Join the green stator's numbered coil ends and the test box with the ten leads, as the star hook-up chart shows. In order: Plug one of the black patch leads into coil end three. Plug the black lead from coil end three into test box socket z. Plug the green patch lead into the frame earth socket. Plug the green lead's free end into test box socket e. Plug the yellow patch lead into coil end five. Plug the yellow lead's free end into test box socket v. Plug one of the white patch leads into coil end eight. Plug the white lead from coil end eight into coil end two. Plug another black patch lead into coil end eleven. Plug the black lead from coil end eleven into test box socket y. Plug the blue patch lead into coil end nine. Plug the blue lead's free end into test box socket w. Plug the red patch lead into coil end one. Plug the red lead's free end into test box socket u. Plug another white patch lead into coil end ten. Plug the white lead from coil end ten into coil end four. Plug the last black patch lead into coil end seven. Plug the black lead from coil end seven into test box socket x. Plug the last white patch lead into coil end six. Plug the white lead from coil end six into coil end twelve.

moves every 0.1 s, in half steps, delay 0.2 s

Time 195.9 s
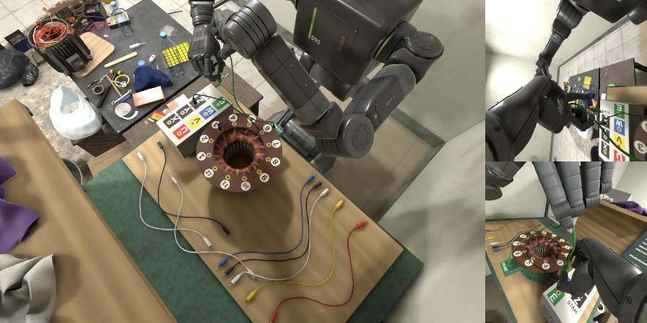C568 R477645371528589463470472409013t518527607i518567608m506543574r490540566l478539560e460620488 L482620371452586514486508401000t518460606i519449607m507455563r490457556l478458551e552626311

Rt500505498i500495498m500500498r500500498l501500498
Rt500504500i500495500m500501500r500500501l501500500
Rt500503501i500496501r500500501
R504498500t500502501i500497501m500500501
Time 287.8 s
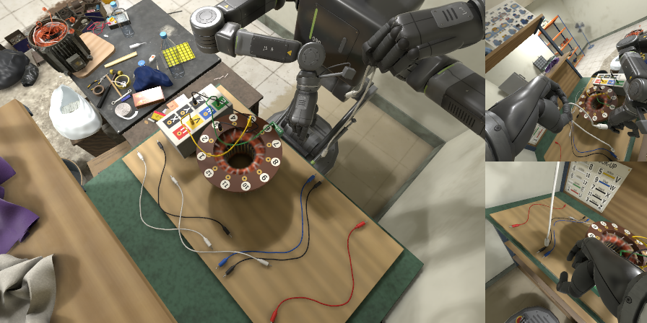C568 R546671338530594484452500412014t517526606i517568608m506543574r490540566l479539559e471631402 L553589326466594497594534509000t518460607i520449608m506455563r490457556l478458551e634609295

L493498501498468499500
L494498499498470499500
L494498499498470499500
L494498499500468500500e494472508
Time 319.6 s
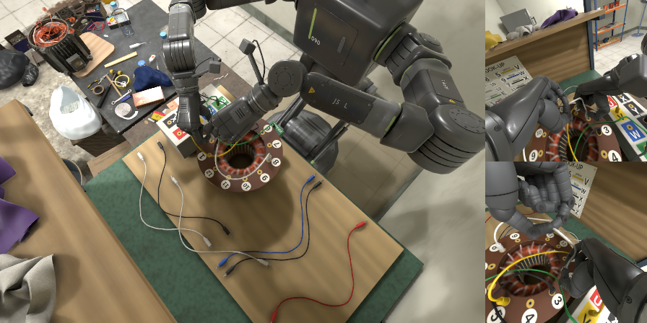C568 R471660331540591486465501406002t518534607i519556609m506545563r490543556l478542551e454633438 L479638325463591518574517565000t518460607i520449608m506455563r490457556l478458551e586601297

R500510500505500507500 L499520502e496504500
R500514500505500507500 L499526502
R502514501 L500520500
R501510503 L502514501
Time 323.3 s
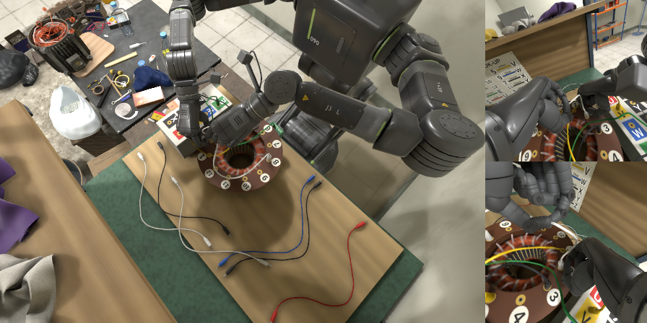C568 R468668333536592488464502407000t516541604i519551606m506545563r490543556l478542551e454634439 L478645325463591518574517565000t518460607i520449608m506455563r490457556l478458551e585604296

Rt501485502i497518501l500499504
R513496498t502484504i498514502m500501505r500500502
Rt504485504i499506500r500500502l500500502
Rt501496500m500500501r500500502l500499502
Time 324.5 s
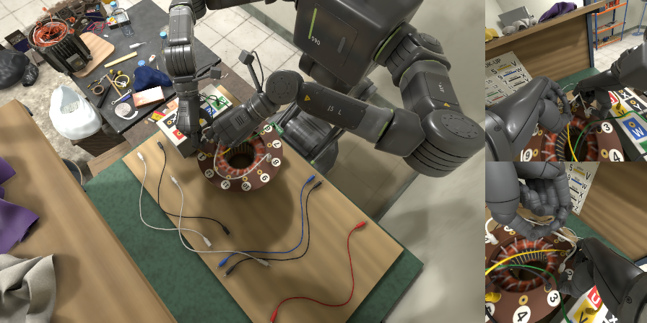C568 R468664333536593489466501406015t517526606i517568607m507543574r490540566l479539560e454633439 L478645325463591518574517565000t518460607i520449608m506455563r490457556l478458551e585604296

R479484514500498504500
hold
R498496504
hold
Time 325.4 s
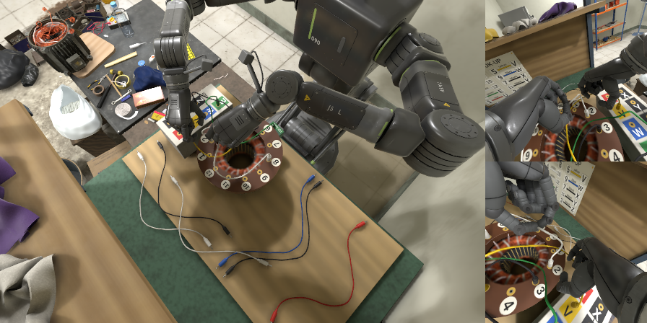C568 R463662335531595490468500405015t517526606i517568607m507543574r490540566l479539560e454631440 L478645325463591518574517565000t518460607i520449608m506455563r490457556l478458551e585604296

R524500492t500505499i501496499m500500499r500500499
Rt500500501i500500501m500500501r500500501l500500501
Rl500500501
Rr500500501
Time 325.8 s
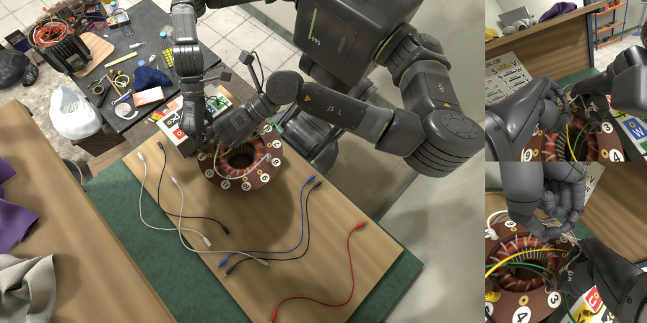C568 R470664331526596491469500405012t517528606i517566607m506543574r490540566l479539559e454630436 L478645325463591518574517566000t518460607i520449608m506455563r490457556l478458551e585604296

R502498501t500499500i500499500
Rt500500499i500499500
R501498503t500503500i500497500
Rt500505500i500495500
hold
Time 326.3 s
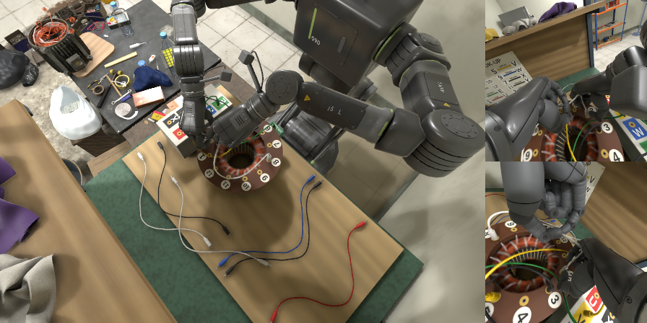C568 R470664331526596491469500405012t517528606i518566608m506543574r490540567l479539560e454630436 L478645325463591518574517566000t518460607i520449608m506455563r490457556l478458551e585604296

Ri501495500
Rt500502500i501495500
Ri501495500
Rt500502500i500495500
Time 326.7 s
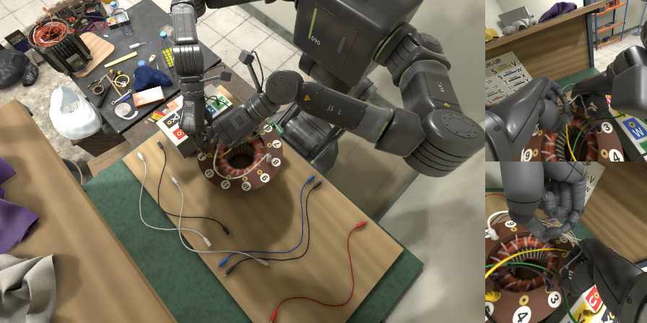C568 R470664331526596491469500405003t517533607i518559608m506543574r490540567l479539560e454630436 L478645325463591518574517566000t518460607i520449608m506455563r490457556l478458551e585604296

Rt500503500i500495500
Rt500499499i500499499
Rt501506496i501494495m500500498r500500498l500500498
Rt502512493i503488492m500500497r500500497l501500497
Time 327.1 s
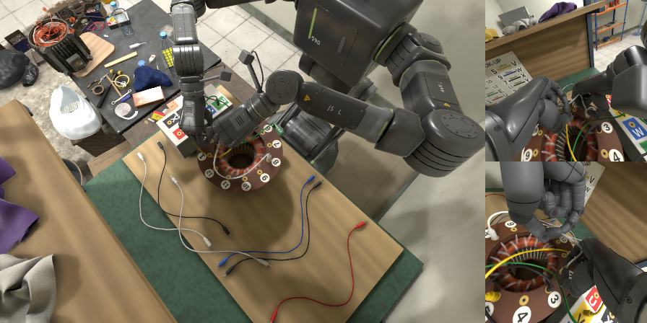C568 R470664331526596491469500405001t517534607i518556609m506543574r490540567l479539560e454630436 L478645325463591518574517566000t518460607i520449608m506455563r490457556l478458551e585604296

Rt502517491i503485490m500500497r500500497
Rt501515492i503486491m500500497r500500497l501501497
Rt501511494i502489494m500500497r500500497
Rt500508496i501492496m500500497r500500497l500500498
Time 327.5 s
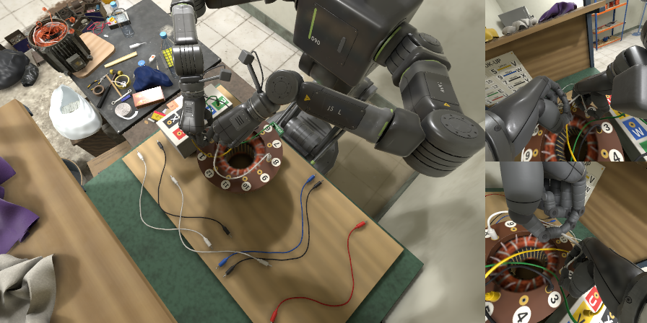C568 R470664332526596491469500405001t518534607i519556608m506543571r490540564l479539557e454630436 L478645325463591518574517566000t518460607i520449608m506455563r490457556l478458551e585604296

Rm500500497r500500497l500500498
Ri502492495m500500497r500500497l500500498
Rm500500497l500501498
R501500503m500500497r500501498l500501498
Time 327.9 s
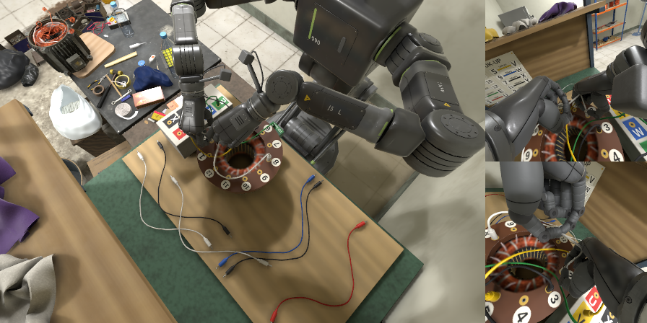C568 R470664331526596491469500405001t518534607i519556608m507544567r490540559l479540554e454630436 L478645325463591518574517566000t518460607i520449608m506455563r490457556l478458551e585604296

R499500502
R499500502m500501498r500501498l500501498
hold
hold
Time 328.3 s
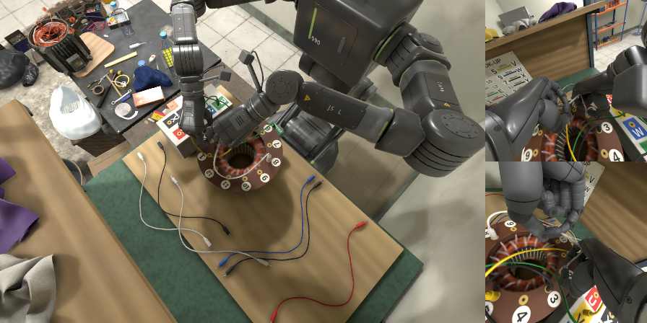C568 R470664332526596491469500405001t518534607i520556608m507544564r491541558l479541552e454630437 L478645325463591518574517565000t518460607i520449608m506455563r490457556l478458551e585604296

R501508503t501513493i502487492r499502500
R501516503t502519488i503482487
R502524505t502523485i504479484r499502500
R501528507t503525483i506477482
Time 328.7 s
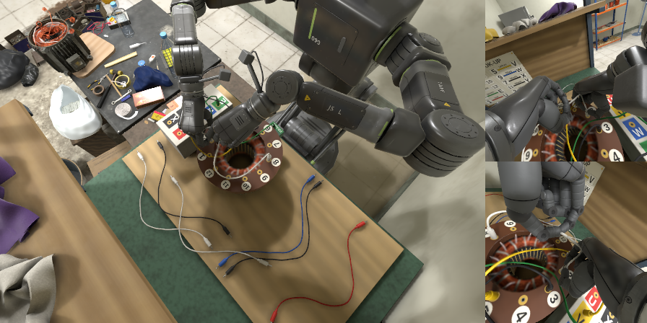C568 R470664332526596491469499405001t518534607i519556608m507545563r490542556l478541551e454630437 L478645325463591518574517566000t518460607i520449608m506455563r490457556l478458551e585604296

R502528505t503527481i506475480
Rr500500499
hold
hold
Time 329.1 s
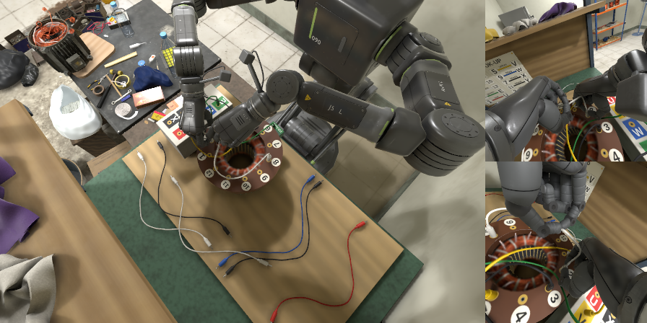C568 R470666332526596490469499405001t518534606i519556608m507545563r490543556l478542551e454631437 L478645325463591518574517566000t518460607i520449608m506455563r490457556l478458551e585604296

R503524506
R503530508
hold
R503530508
hold
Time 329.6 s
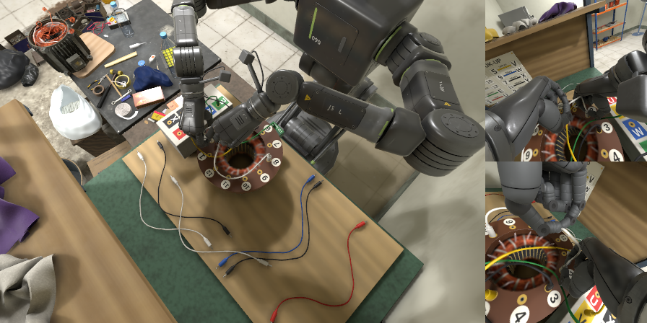C568 R470666332526596489469498405001t518535606i519556608m507545563r490543556l478541551e454632438 L478645325463591518574517565000t518460607i520449608m506455563r490457556l478458551e585604296

hold
R503520504
R504510502
R503502499
R503494499
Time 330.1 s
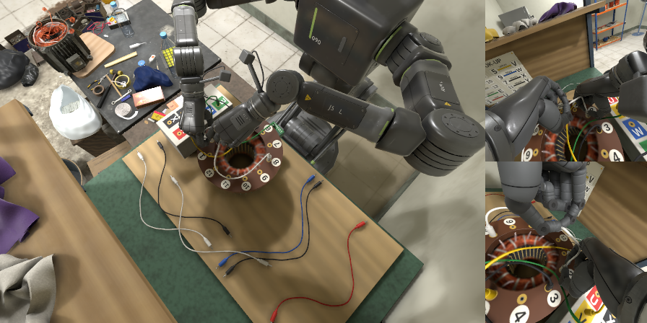C568 R470666332526596490469498405001t518535606i519557608m507545563r490543556l478541551e454632438 L479645325463591518574517565000t518460607i520449608m506455563r490457556l478458551e585604296

R503492499
hold
Rt503523483i506478482m500501499
Rt503526480i506476479
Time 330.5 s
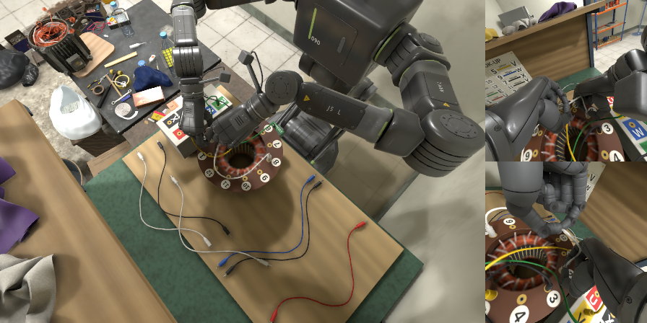C568 R469666332526596491469500405000t518535607i518556609m507545563r490543556l478541551e454631437 L478645325463591518574517565000t518460607i520449608m506455563r490457556l478458551e585604296

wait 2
R503498499 Lt502486490i503513490m500500501l500500501
R503500499t502521486i504481485 Lt500496496i500502496m500501505r500502504l500500503
Rt501508496i502493496 Lt499509499i498488499m500501509r500503508l500501505
Rt500499500i500501500 Lt499514502i498485500m500501506r500502505l501502504
Rt500498500 Lt500516503i498484501r500500503l500501503
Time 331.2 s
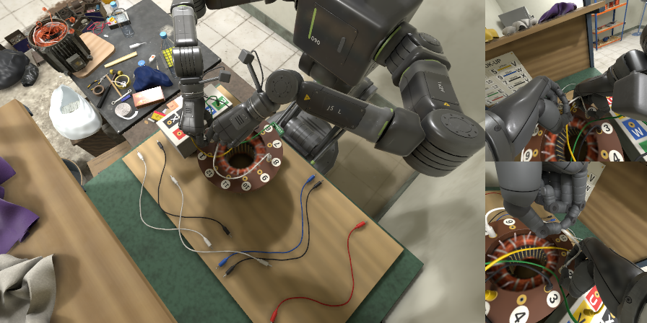C568 R469666332526596491469500405001t518535607i519556609m507546562r490543556l478541551e454631437 L478645325463591518574517565000t518460606i519447607m506456566r490458558l478458553e585604296

Rt500498500i499503500 Lt500508501i499492501m500500502r500500502
Rt500497500i499503500 Lt500502499i500498500m500500504r500501503l500500502
R501500503t500495500i499507500m500499502r500499501l500499501 Lr500500502
Ri499506499m500498506r500499502 Lt500499499i500501500r500500502
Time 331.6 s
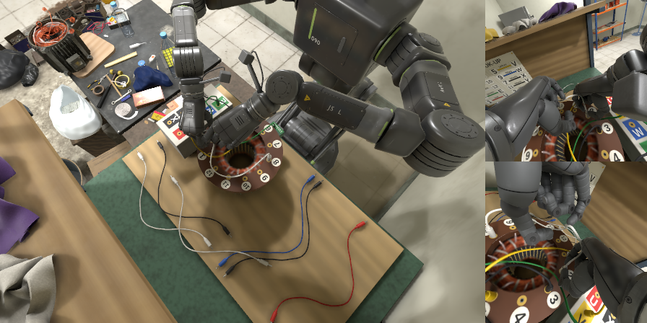C568 R470666331526596491469500405005t518532607i518558609m507546562r490543556l478541551e454631437 L478645325463591518574517566015t517475607i517431608m506457572r490460564l478460557e585604296

Rt500500499i500504499m500498507r500498506l500499504 Ll500500501
Ri500501499m500499507r500499504l501499504
Rm500500506r500498504l501499506
Rr500498503 Ll501501501
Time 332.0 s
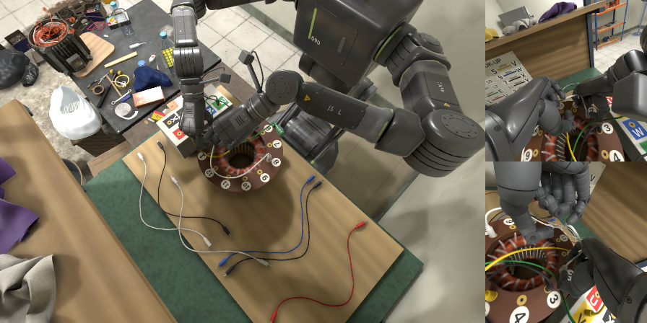C568 R470666332526596491469500405009t518529607i518563608m507543569r490541560l478540553e454631437 L478645325463591518574517566014t517474606i517432608m506457574r490460566l478460558e585604296

R499492502t499497500i499503500r500499503l500499504 L503496499500502500500
R492468507t499496500i499504500m500500501l500500502 L506484489498512499500
R485440515r500500502 L510466476500522500500
R491412527i500502500r500501502e497458519 L519448465499528502500
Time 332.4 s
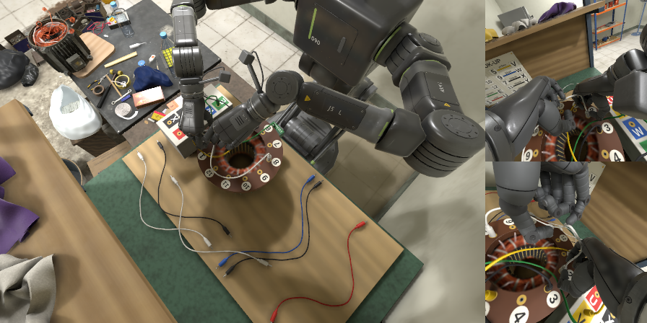C568 R469665332526596491469500405010t518529606i517565608m507543573r490539564l478539559e454631437 L478645325463591518574517565014t517474606i517432608m506457574r490460566l479461559e585604296

R504400536e498450521 L524440463499528502500
R510406537 L526440468500524500500
R509428530 L524450476500516500500
R504458518 L514472487
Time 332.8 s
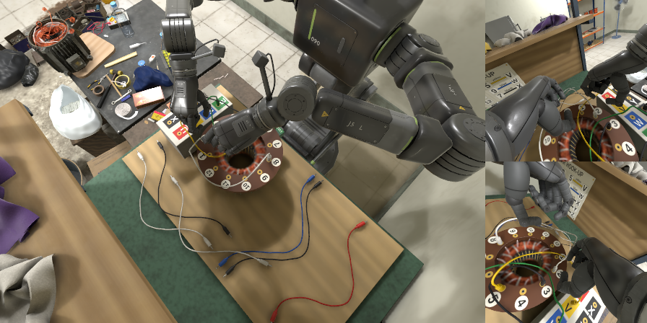C568 R468648337526596491469500405014t517527606i517568608m507543574r490540566l478539559e454624440 L482635318467591524585517550014t517474606i517432608m506457574r490460566l479461559e593604294

R501482507 L505490496
hold
R502498501
hold
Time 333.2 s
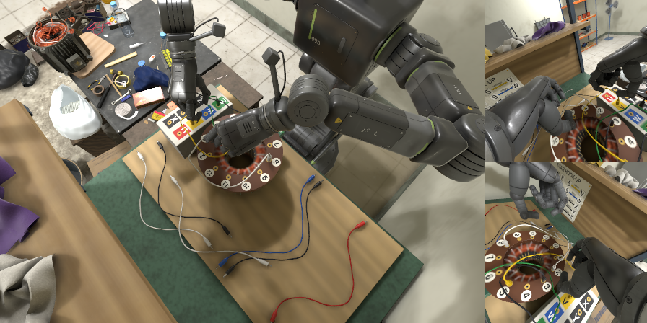C568 R468640340526596491469500405014t517527606i517568608m507543574r490540566l478539559e454620442 L484630316468591526587517545014t517474606i517432608m506457574r490460566l479461559e597604293

hold
hold
R504500502
hold
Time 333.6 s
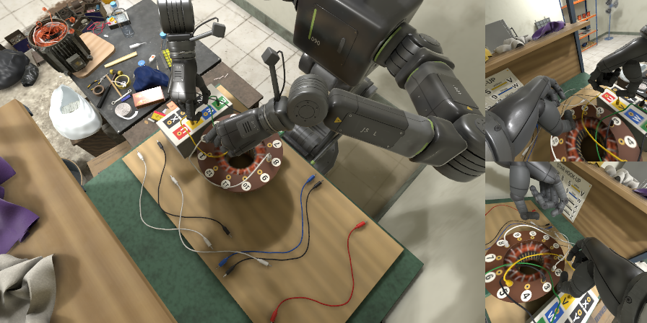C568 R469640340526596491469500405014t517527606i517568608m507543574r490540566l478539559e454620442 L484630316468591526587517545014t517474606i517432608m506457574r490460566l479461559e597604293

hold
hold
R501496503 L524498485497504496500e519496499
L548500469494506495500
L569500450490508493500
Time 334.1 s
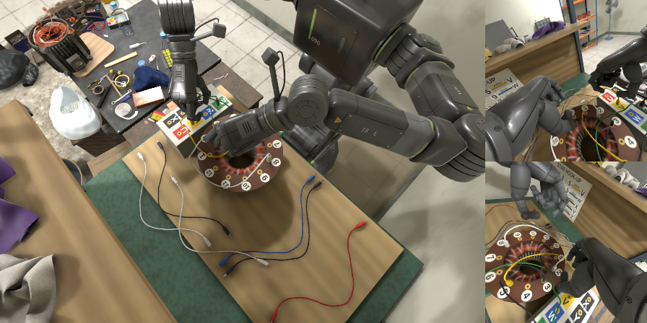C568 R469641340526596491469500405014t517527606i517568608m507543574r490540566l478539559e454620442 L484630316468591526587517545014t517474606i517432608m506457574r490460566l479461559e597604293

R508498502 L581504441488508489500
R530500511500504500500 L587506437486510488500
R557502525498506499500 L586510439486510488500e569516498
R583502539499508497500 L584518443489510487500
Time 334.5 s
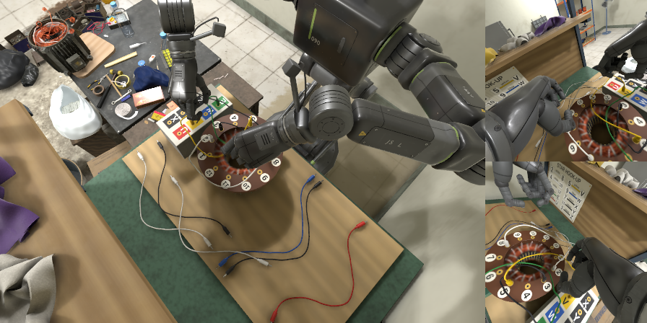C568 R470641341526596491469500405014t517527606i517568608m507543574r490540566l478539559e454620443 L499631305476595521591514539014t517474606i517432608m506457574r490460566l479461559e611607292

R598502545499508497500 L580528447489510487500
R606504547499510497500e501482516 L578550451489508487500
R604504543497510496500 L571562456489508490500
R608506543498508495500 L562578463489508490500
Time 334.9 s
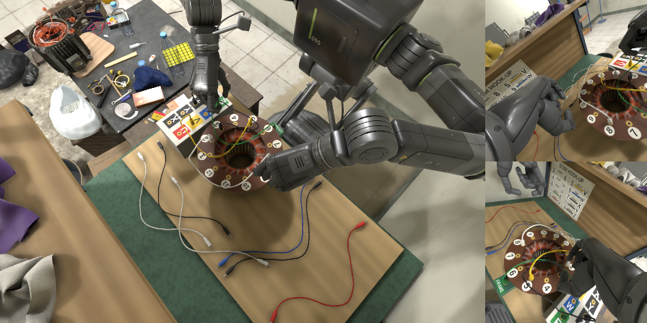C568 R484641347527596489464500407014t517527606i517568608m507543574r490540566l478539559e453619446 L514635294484598515594510532014t517474606i517432608m506457574r490460566l479461559e621610292

R609510541500508496500 L554584470491506491500
R609518533500508496500 L545592479491506491500e541530508
R605526519500508496500 L541594483492506494500e537526508
R604538500500508496500 L539598486494506495500e533524510
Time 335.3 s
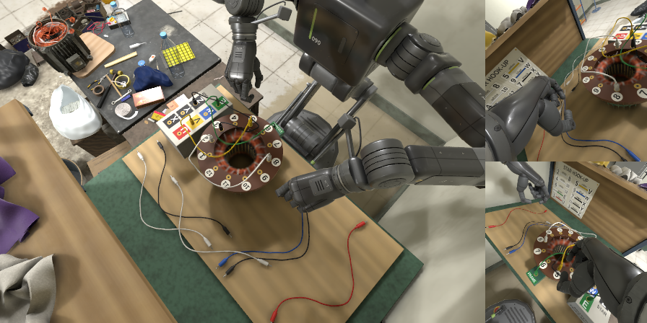C568 R509643356528595486457499410014t517527606i517568608m507543574r490540566l478539559e455614443 L529653285492599508596506527014t517474606i517432608m506457574r490460566l479461559e634620293

R600548482499506497500 L539598486494504495500e530528511
R585560463 L537596486492504494500
R573566450 L534594486494504495500
R562570442e541530404 L528580490494504495500
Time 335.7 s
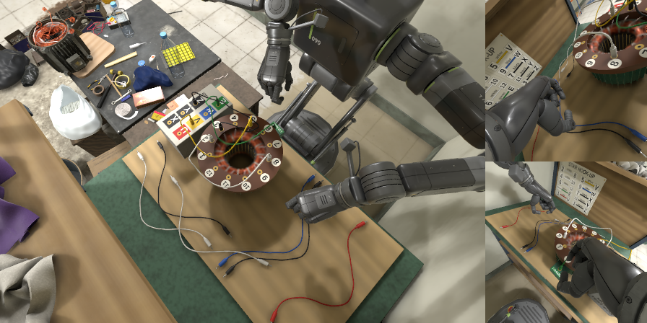C568 R527651356529594484453500412014t517527606i517568608m507543574r490540566l478539559e458612429 L536671282496600504597503523014t517474606i517432608m506457574r490460566l479461559e639623294

R556568441 L523560491
R548558448 L514532498496502498500
R539546460 L506510501
R520524479
